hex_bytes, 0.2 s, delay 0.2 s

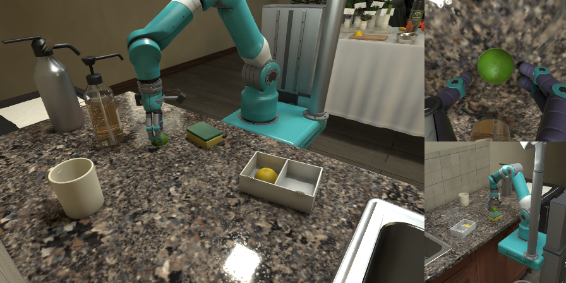R -167 356 650, 1 100 0, 1 0 -100, 53, tips 0 -34 122, 10 34 123, -10 34 123. Camera 389, -2 52 86, 100 4 0

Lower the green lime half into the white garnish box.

8008028238008008009088008138008008008008007EF800
